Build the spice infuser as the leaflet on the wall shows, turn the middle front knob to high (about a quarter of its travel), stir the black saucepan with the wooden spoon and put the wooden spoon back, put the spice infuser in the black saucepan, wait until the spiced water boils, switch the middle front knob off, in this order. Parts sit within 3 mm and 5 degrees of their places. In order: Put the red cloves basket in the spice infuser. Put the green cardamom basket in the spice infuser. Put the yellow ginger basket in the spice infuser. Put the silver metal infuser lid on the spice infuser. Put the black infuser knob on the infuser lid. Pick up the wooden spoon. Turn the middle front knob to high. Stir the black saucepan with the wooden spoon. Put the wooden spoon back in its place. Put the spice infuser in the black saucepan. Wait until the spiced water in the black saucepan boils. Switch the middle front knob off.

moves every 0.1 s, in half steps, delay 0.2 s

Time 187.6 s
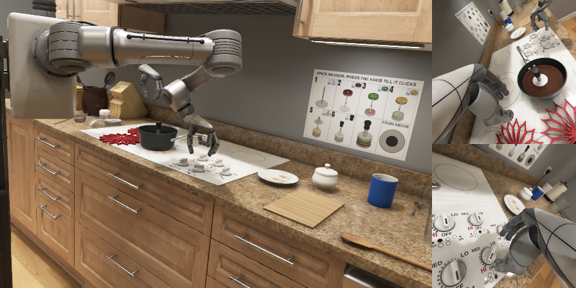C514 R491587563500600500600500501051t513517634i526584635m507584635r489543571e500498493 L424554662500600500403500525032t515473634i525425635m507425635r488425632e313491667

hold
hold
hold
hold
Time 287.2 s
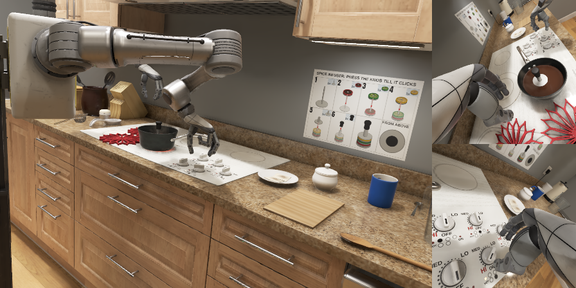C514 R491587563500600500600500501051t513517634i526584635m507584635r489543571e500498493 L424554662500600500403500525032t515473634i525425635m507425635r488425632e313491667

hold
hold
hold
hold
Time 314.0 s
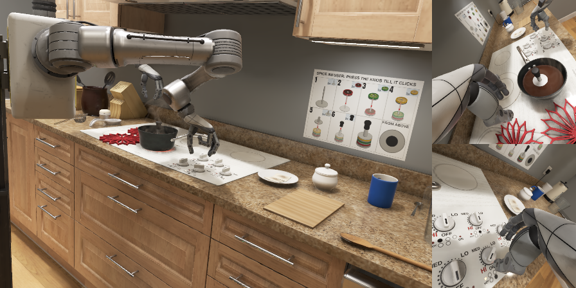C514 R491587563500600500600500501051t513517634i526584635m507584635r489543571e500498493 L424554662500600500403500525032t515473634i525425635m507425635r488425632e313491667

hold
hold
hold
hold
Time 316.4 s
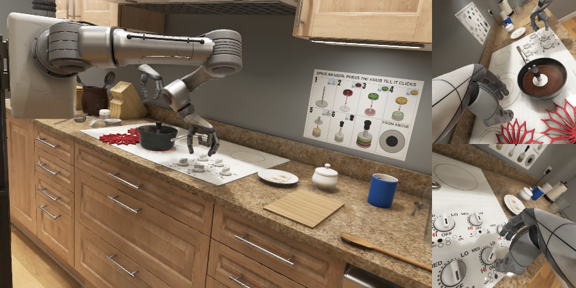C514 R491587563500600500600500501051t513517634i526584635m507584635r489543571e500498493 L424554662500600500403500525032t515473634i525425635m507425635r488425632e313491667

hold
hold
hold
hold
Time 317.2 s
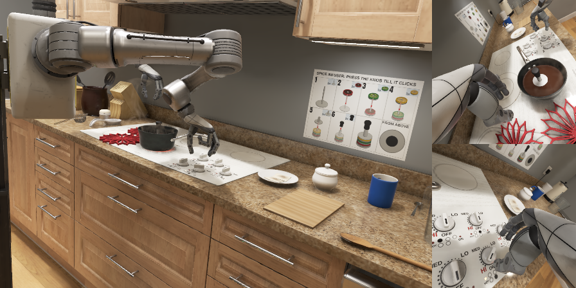C514 R491587563500600500600500501051t513517634i526584635m507584635r489543571e500498493 L424554662500600500403500525032t515473634i525425635m507425635r488425632e313491667

hold
hold
hold
hold
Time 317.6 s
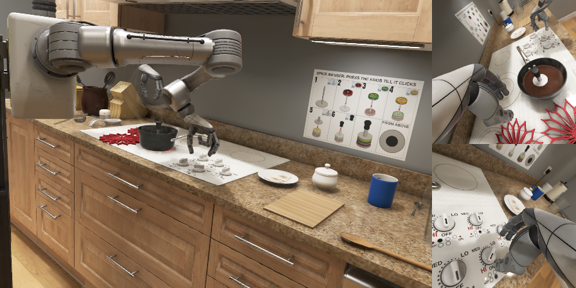C514 R491587563500600500600500501051t513517634i526584635m507584635r489543571e500498493 L424554662500600500403500525032t515473634i525425635m507425635r488425632e313491667

hold
hold
hold
hold
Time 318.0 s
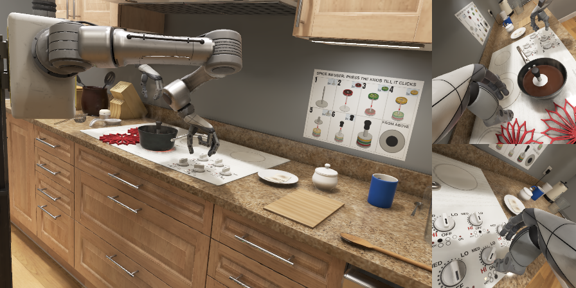C514 R491587563500600500600500501051t513517634i526584635m507584635r489543571e500498493 L424554662500600500403500525032t515473634i525425635m507425635r488425632e313491667

hold
hold
hold
hold
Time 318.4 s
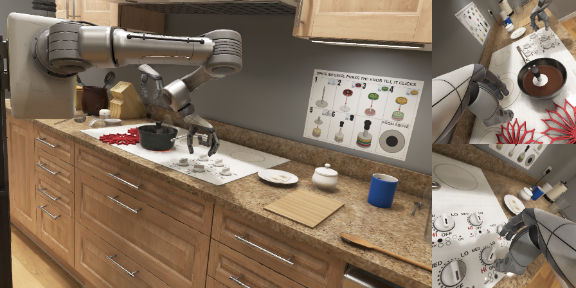C514 R491587563500600500600500501051t513517634i526584635m507584635r489543571e500498493 L424554662500600500403500525032t515473634i525425635m507425635r488425632e313491667

hold
hold
hold
hold
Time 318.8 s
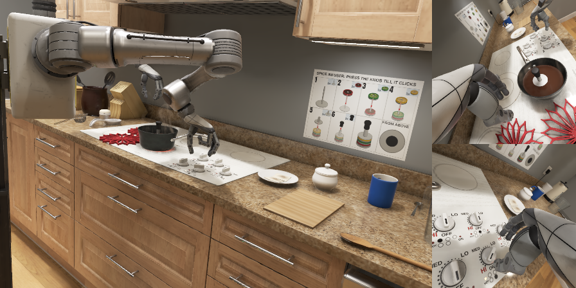C514 R491587563500600500600500501051t513517634i526584635m507584635r489543571e500498493 L424554662500600500403500525032t515473634i525425635m507425635r488425632e313491667

hold
hold
hold
hold
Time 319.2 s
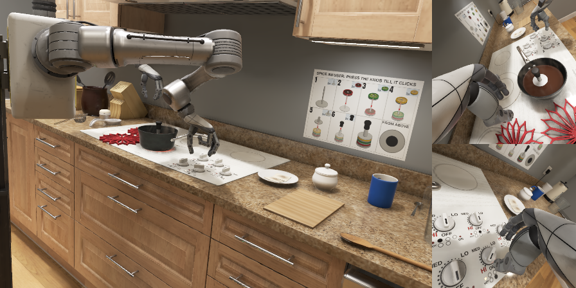C514 R491587563500600500600500501051t513517634i526584635m507584635r489543571e500498493 L424554662500600500403500525032t515473634i525425635m507425635r488425632e313491667

hold
hold
hold
hold
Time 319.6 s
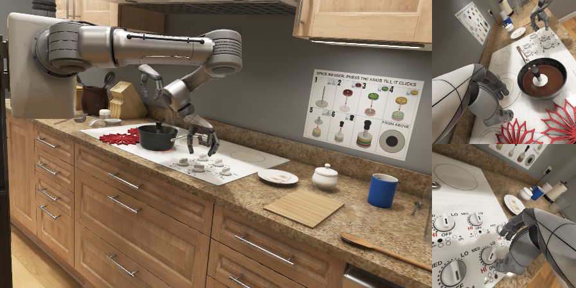C514 R491587563500600500600500501051t513517634i526584635m507584635r489543571e500498493 L424554662500600500403500525032t515473634i525425635m507425635r488425632e313491667

hold
hold
hold
hold
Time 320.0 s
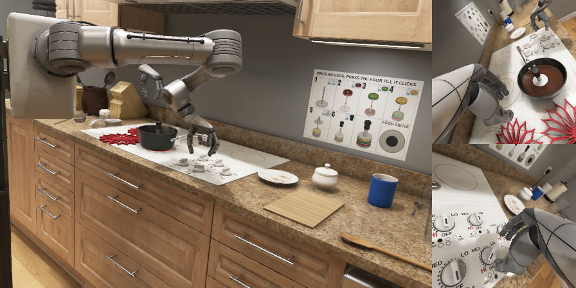C514 R491587563500600500600500501051t513517634i526584635m507584635r489543571e500498493 L424554662500600500403500525032t515473634i525425635m507425635r488425632e313491667

hold
hold
hold
hold
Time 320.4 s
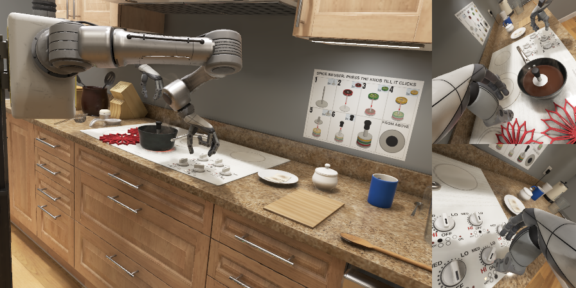C514 R491587563500600500600500501051t513517634i526584635m507584635r489543571e500498493 L424554662500600500403500525032t515473634i525425635m507425635r488425632e313491667

hold
hold
hold
hold
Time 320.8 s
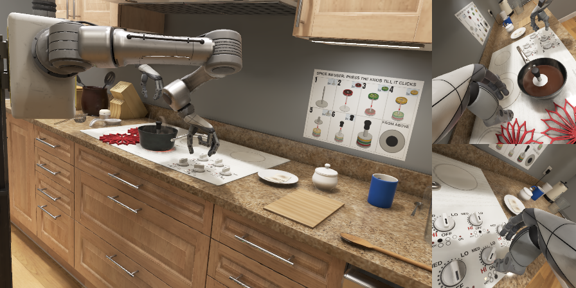C514 R491587563500600500600500501051t513517634i526584635m507584635r489543571e500498493 L424554662500600500403500525032t515473634i525425635m507425635r488425632e313491667

hold
hold
hold
hold
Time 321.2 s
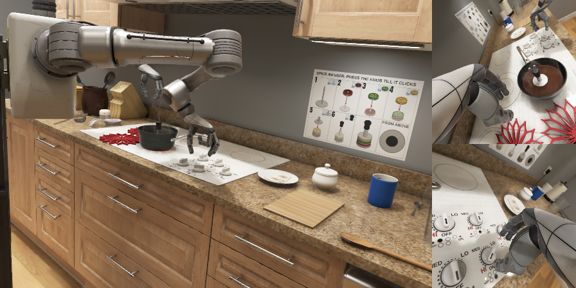C514 R491587563500600500600500501051t513517634i526584635m507584635r489543571e500498493 L424554662500600500403500525032t515473634i525425635m507425635r488425632e313491667

hold
hold
hold
hold
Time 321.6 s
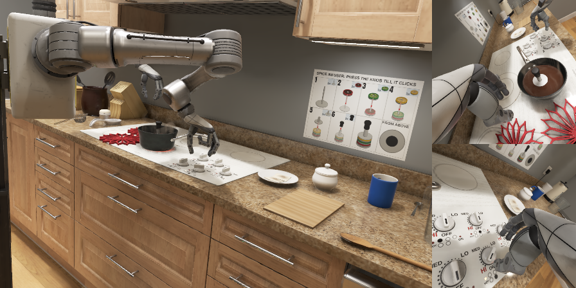C514 R491587563500600500600500501051t513517634i526584635m507584635r489543571e500498493 L424554662500600500403500525032t515473634i525425635m507425635r488425632e313491667

hold
hold
hold
hold
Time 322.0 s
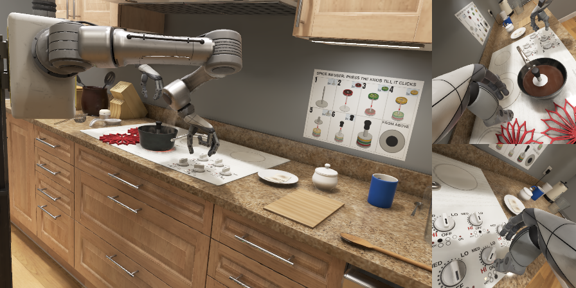C514 R491587563500600500600500501051t513517634i526584635m507584635r489543571e500498493 L424554662500600500403500525032t515473634i525425635m507425635r488425632e313491667

hold
hold
hold
hold
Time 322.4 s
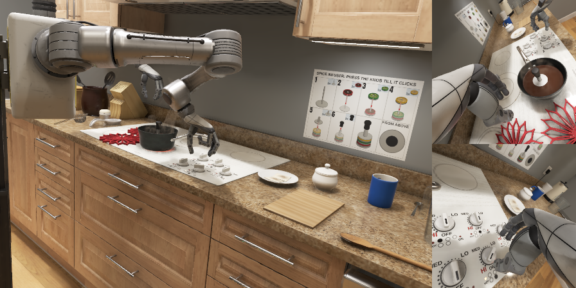C514 R491587563500600500600500501051t513517634i526584635m507584635r489543571e500498493 L424554662500600500403500525032t515473634i525425635m507425635r488425632e313491667

hold
hold
hold
hold
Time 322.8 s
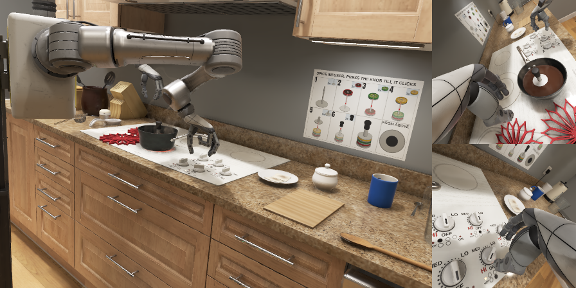C514 R491587563500600500600500501051t513517634i526584635m507584635r489543571e500498493 L424554662500600500403500525032t515473634i525425635m507425635r488425632e313491667

hold
hold
hold
hold
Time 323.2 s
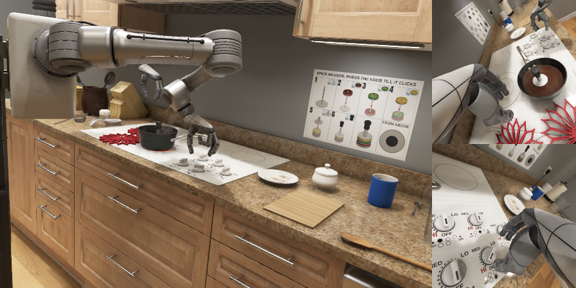C514 R491587563500600500600500501051t513517634i526584635m507584635r489543571e500498493 L424554662500600500403500525032t515473634i525425635m507425635r488425632e313491667

hold
hold
hold
hold
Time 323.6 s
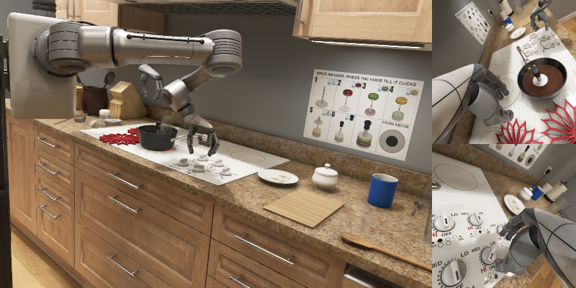C514 R491587563500600500600500501051t513517634i526584635m507584635r489543571e500498493 L424554662500600500403500525032t515473634i525425635m507425635r488425632e313491667

hold
hold
hold
hold
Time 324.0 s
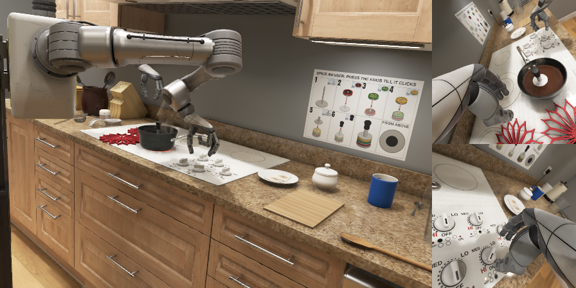C514 R491587563500600500600500501051t513517634i526584635m507584635r489543571e500498493 L424554662500600500403500525032t515473634i525425635m507425635r488425632e313491667

hold
hold
hold
hold
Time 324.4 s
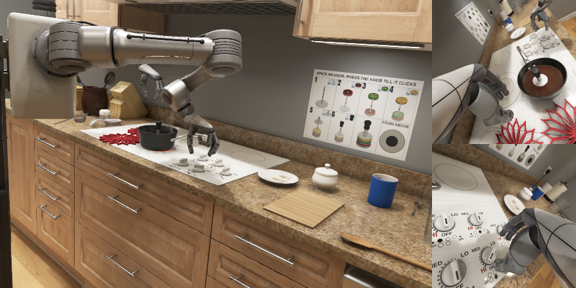C514 R491587563500600500600500501051t513517634i526584635m507584635r489543571e500498493 L424554662500600500403500525032t515473634i525425635m507425635r488425632e313491667

hold
hold
hold
hold
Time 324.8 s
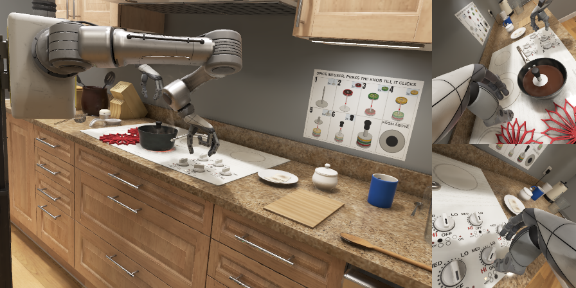C514 R491587563500600500600500501051t513517634i526584635m507584635r489543571e500498493 L424554662500600500403500525032t515473634i525425635m507425635r488425632e313491667

hold
hold
hold
hold
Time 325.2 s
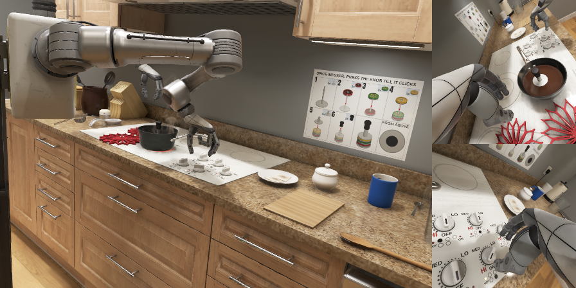C514 R491587563500600500600500501051t513517634i526584635m507584635r489543571e500498493 L424554662500600500403500525032t515473634i525425635m507425635r488425632e313491667

hold
hold
hold
hold
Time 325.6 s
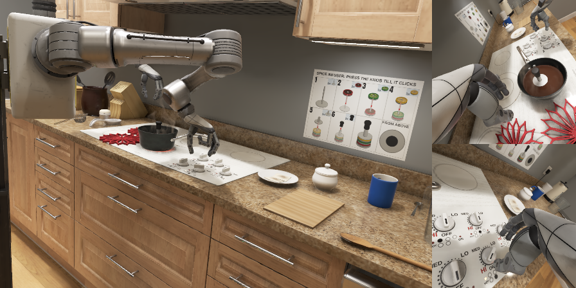C514 R491587563500600500600500501051t513517634i526584635m507584635r489543571e500498493 L424554662500600500403500525032t515473634i525425635m507425635r488425632e313491667

hold
hold
hold
hold
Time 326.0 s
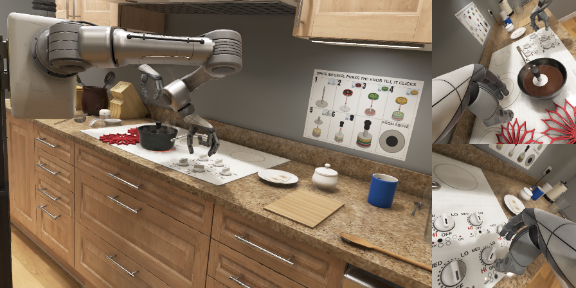C514 R491587563500600500600500501051t513517634i526584635m507584635r489543571e500498493 L424554662500600500403500525032t515473634i525425635m507425635r488425632e313491667

hold
hold
hold
hold
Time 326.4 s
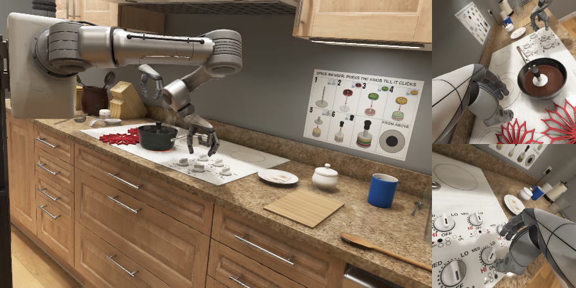C514 R491587563500600500600500501051t513517634i526584635m507584635r489543571e500498493 L424554662500600500403500525032t515473634i525425635m507425635r488425632e313491667

hold
hold
hold
hold
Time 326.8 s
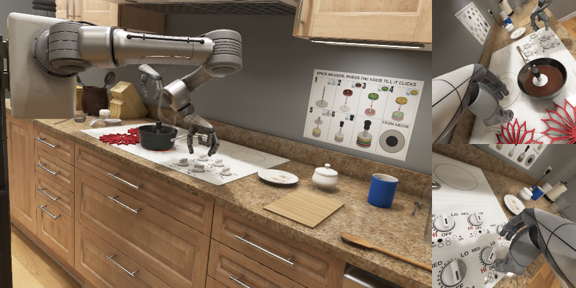C514 R491587563500600500600500501051t513517634i526584635m507584635r489543571e500498493 L424554662500600500403500525032t515473634i525425635m507425635r488425632e313491667

hold
hold
hold
hold
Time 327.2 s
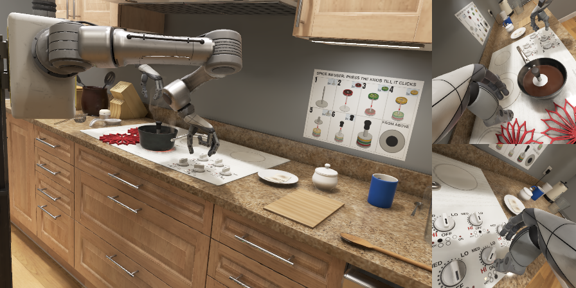C514 R491587563500600500600500501051t513517634i526584635m507584635r489543571e500498493 L424554662500600500403500525032t515473634i525425635m507425635r488425632e313491667

hold
hold
hold
hold
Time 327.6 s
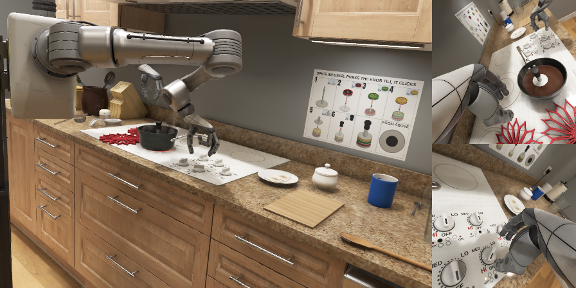C514 R491587563500600500600500501051t513517634i526584635m507584635r489543571e500498493 L424554662500600500403500525032t515473634i525425635m507425635r488425632e313491667

hold
hold
hold
hold
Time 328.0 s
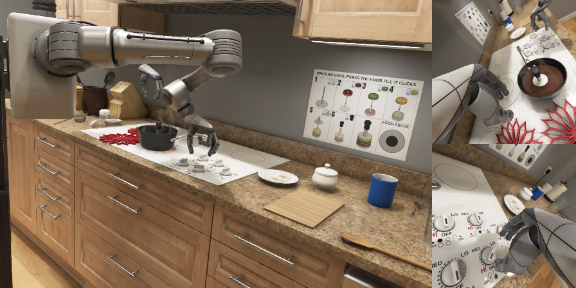C514 R491587563500600500600500501051t513517634i526584635m507584635r489543571e500498493 L424554662500600500403500525032t515473634i525425635m507425635r488425632e313491667

hold
hold
hold
hold
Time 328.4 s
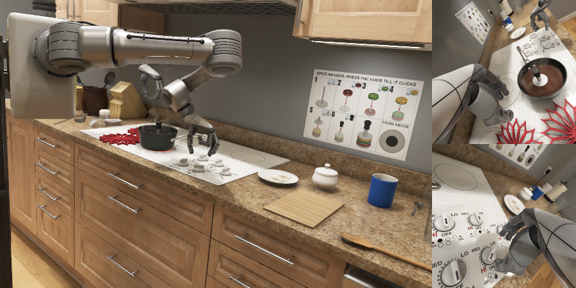C514 R491587563500600500600500501051t513517634i526584635m507584635r489543571e500498493 L424554662500600500403500525032t515473634i525425635m507425635r488425632e313491667

hold
hold
hold
hold
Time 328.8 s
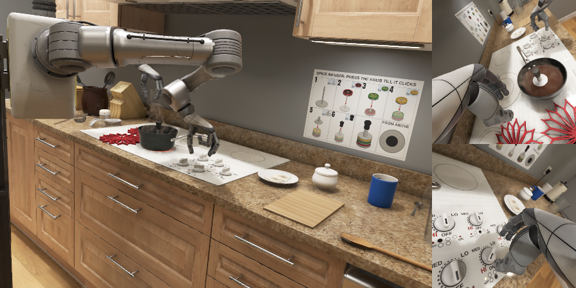C514 R491587563500600500600500501051t513517634i526584635m507584635r489543571e500498493 L424554662500600500403500525032t515473634i525425635m507425635r488425632e313491667

hold
hold
hold
hold
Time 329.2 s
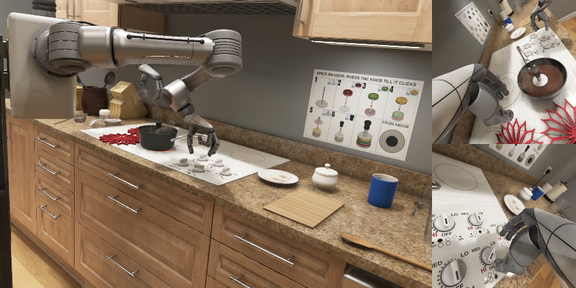C514 R491587563500600500600500501051t513517634i526584635m507584635r489543571e500498493 L424554662500600500403500525032t515473634i525425635m507425635r488425632e313491667

hold
hold
hold
hold
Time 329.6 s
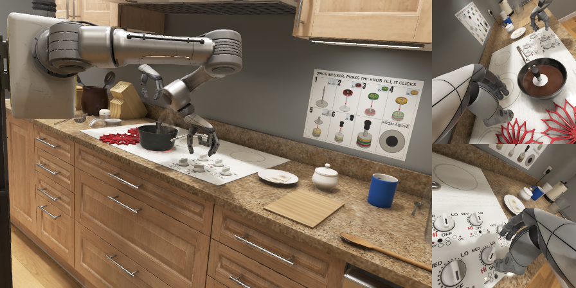C514 R491587563500600500600500501051t513517634i526584635m507584635r489543571e500498493 L424554662500600500403500525032t515473634i525425635m507425635r488425632e313491667

hold
hold
hold
hold
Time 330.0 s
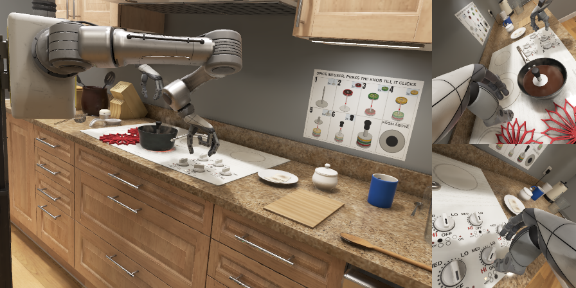C514 R491587563500600500600500501051t513517634i526584635m507584635r489543571e500498493 L424554662500600500403500525032t515473634i525425635m507425635r488425632e313491667

hold
hold
hold
hold
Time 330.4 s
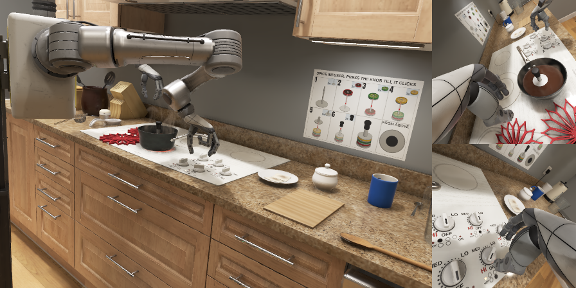C514 R491587563500600500600500501051t513517634i526584635m507584635r489543571e500498493 L424554662500600500403500525032t515473634i525425635m507425635r488425632e313491667

hold
hold
hold
hold
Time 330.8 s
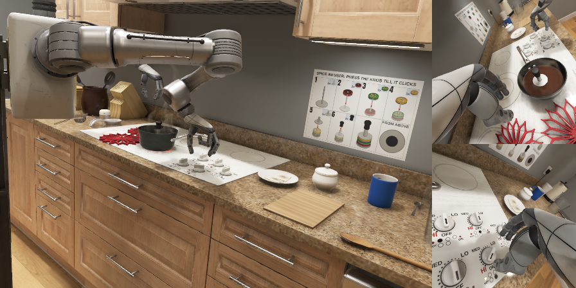C514 R491587563500600500600500501051t513517634i526584635m507584635r489543571e500498493 L424554662500600500403500525032t515473634i525425635m507425635r488425632e313491667

hold
hold
hold
hold
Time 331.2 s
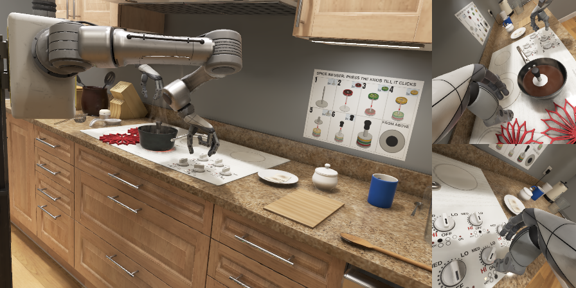C514 R491587563500600500600500501051t513517634i526584635m507584635r489543571e500498493 L424554662500600500403500525032t515473634i525425635m507425635r488425632e313491667

hold
hold
hold
hold
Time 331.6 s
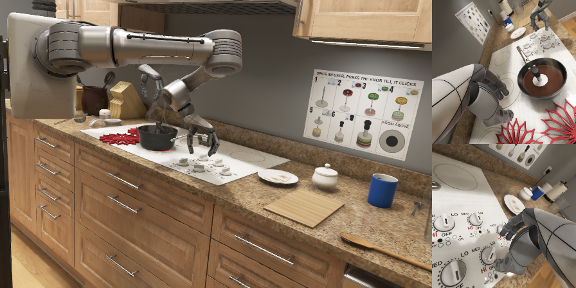C514 R491587563500600500600500501051t513517634i526584635m507584635r489543571e500498493 L424554662500600500403500525032t515473634i525425635m507425635r488425632e313491667

hold
hold
hold
hold
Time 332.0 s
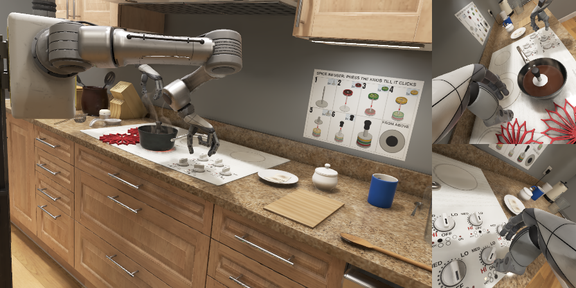C514 R491587563500600500600500501051t513517634i526584635m507584635r489543571e500498493 L424554662500600500403500525032t515473634i525425635m507425635r488425632e313491667

hold
hold
hold
hold
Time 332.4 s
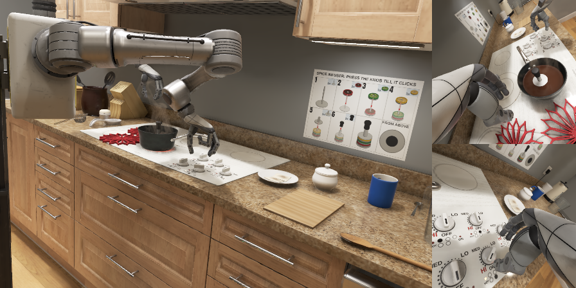C514 R491587563500600500600500501051t513517634i526584635m507584635r489543571e500498493 L424554662500600500403500525032t515473634i525425635m507425635r488425632e313491667

hold
hold
hold
hold
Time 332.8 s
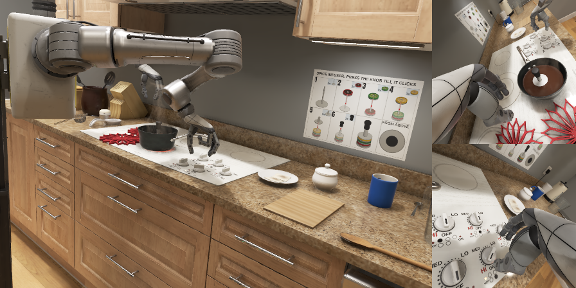C514 R491587563500600500600500501051t513517634i526584635m507584635r489543571e500498493 L424554662500600500403500525032t515473634i525425635m507425635r488425632e313491667

hold
hold
hold
hold
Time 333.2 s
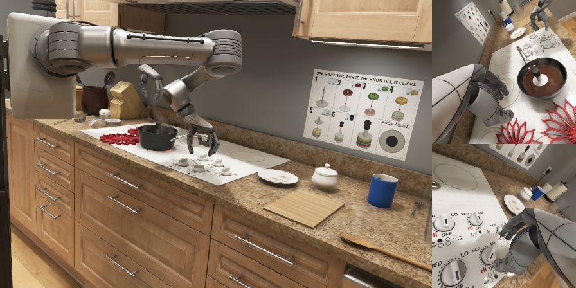C514 R491587563500600500600500501051t513517634i526584635m507584635r489543571e500498493 L424554662500600500403500525032t515473634i525425635m507425635r488425632e313491667

hold
hold
hold
hold
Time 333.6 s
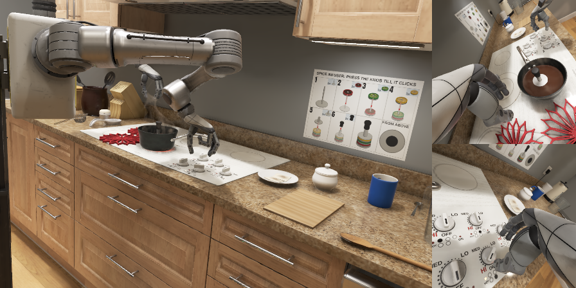C514 R491587563500600500600500501051t513517634i526584635m507584635r489543571e500498493 L424554662500600500403500525032t515473634i525425635m507425635r488425632e313491667

hold
hold
hold
hold
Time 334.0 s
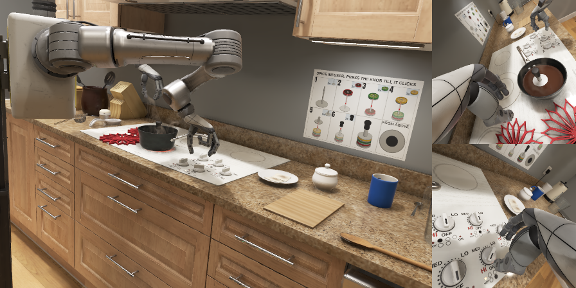C514 R491587563500600500600500501051t513517634i526584635m507584635r489543571e500498493 L424554662500600500403500525032t515473634i525425635m507425635r488425632e313491667

hold
hold
hold
hold
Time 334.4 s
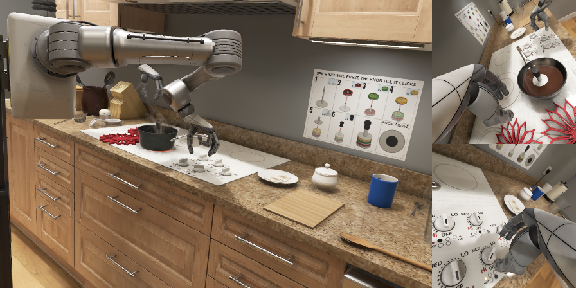C514 R491587563500600500600500501051t513517634i526584635m507584635r489543571e500498493 L424554662500600500403500525032t515473634i525425635m507425635r488425632e313491667

hold
hold
hold
hold
